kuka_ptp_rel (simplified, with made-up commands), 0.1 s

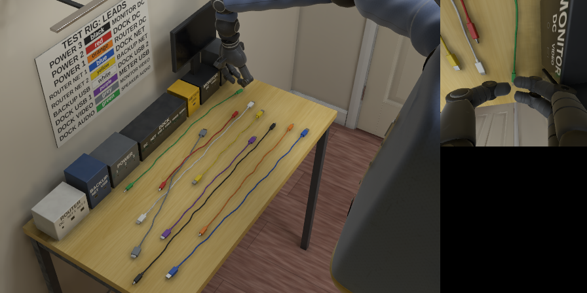R joints 72 43 -98 48 -70 -8 111, 861 -657 58, -5 -20 -98, 97 -26 0, 5, tips 0 -17 159, 15 9 159, -15 12 159. Torso joints 922. Base. Camera -12 810 1370, 39 -61 -69, -84 -54 0

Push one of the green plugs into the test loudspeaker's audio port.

PTP_REL {A1 -0.02, A2 -0.06, A3 -0.01, A4 -0.13, A5 0.02, A6 0.04, A7 -0.06}
GRIP(26.3)
SET_index({index_x 0.0, index_y 3.5, index_z -0.2})
SET_middle({middle_x 0.0, middle_y 2.0, middle_z -0.7})
